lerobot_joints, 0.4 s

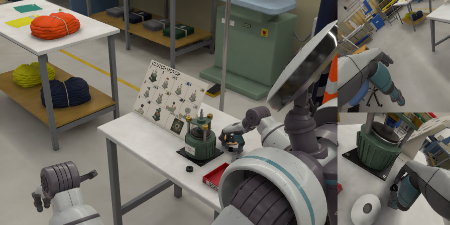R joints 35 27 14 94 31 -75 -11, 704 -510 764, -1 0 -100, 100 1 -1, 16, tips 25 32 133, 26 81 136, 9 56 79. L joints 40 39 11 120 41 -99 11, 635 436 1001, 0 0 -100, -100 0 0, 119, tips 21 13 152, 30 -130 154, 6 -130 154. Torso joints 469. Base. Camera -319 856 1924, 63 -60 -49, -69 -73 0
{"right_j1.pos": 34.9, "right_j2.pos": 26.6, "right_j3.pos": 14.1, "right_j4.pos": 94.3, "right_j5.pos": 31.2, "right_j6.pos": -74.7, "right_j7.pos": -11.4, "right_grip.pos": 14, "right_thumb_x.pos": 24.6, "right_thumb_y.pos": 31.6, "right_thumb_z.pos": 133.0, "right_index_x.pos": 26.0, "right_index_y.pos": 81.1, "right_index_z.pos": 135.5, "right_middle_x.pos": 8.5, "right_middle_y.pos": 55.7, "right_middle_z.pos": 78.5, "left_j1.pos": 39.5, "left_j2.pos": 39.0, "left_j3.pos": 11.3, "left_j4.pos": 120.5, "left_j5.pos": 40.9, "left_j6.pos": -98.8, "left_j7.pos": 11.0, "left_grip.pos": 100, "left_thumb_x.pos": 21.4, "left_thumb_y.pos": 13.5, "left_thumb_z.pos": 151.9, "left_index_x.pos": 29.9, "left_index_y.pos": -129.6, "left_index_z.pos": 153.6, "left_middle_x.pos": 5.8, "left_middle_y.pos": -130.1, "left_middle_z.pos": 154.5, "t1.pos": 468.9, "forward.pos": 0.0, "left.pos": 0.0, "turn_left.pos": 0.0}

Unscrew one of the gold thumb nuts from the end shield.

{"right_j1.pos": 38.3, "right_j2.pos": 26.5, "right_j3.pos": 15.2, "right_j4.pos": 101.7, "right_j5.pos": 24.4, "right_j6.pos": -84.5, "right_j7.pos": 0.0, "right_grip.pos": 17, "right_thumb_x.pos": 23.6, "right_thumb_y.pos": 30.4, "right_thumb_z.pos": 133.0, "right_index_x.pos": 24.9, "right_index_y.pos": 85.5, "right_index_z.pos": 135.4, "right_middle_x.pos": 8.6, "right_middle_y.pos": 55.1, "right_middle_z.pos": 90.9, "left_j1.pos": 39.6, "left_j2.pos": 39.1, "left_j3.pos": 11.3, "left_j4.pos": 120.4, "left_j5.pos": 40.9, "left_j6.pos": -98.8, "left_j7.pos": 11.0, "left_grip.pos": 100, "left_thumb_x.pos": 21.4, "left_thumb_y.pos": 13.5, "left_thumb_z.pos": 151.9, "left_index_x.pos": 29.9, "left_index_y.pos": -129.6, "left_index_z.pos": 153.6, "left_middle_x.pos": 5.8, "left_middle_y.pos": -130.1, "left_middle_z.pos": 154.5, "t1.pos": 468.6, "forward.pos": 0.0, "left.pos": -0.1, "turn_left.pos": 0.0}
